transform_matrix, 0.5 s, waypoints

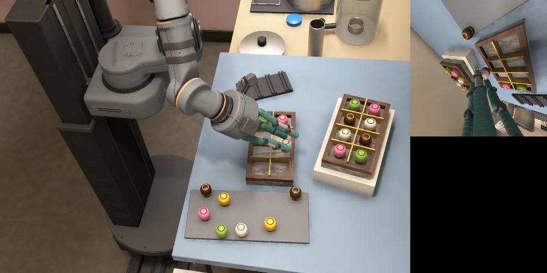R 508 -167 958, 68 20 -71, -68 -21 -70, 28. Base. Camera 571 -888 1947, -21 57 -80, 97 19 -12
matrix: 0.288 -0.678 0.677 0.508 -0.958 -0.211 0.196 -0.167 0.010 -0.704 -0.710 0.958; gripper: 0.028
base: 0.000 0.000 0.000

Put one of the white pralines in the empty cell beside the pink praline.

matrix: 0.393 -0.657 0.644 0.493 -0.919 -0.280 0.275 -0.106 0.000 -0.700 -0.714 0.942; gripper: 0.026
base: 0.000 -0.001 0.000
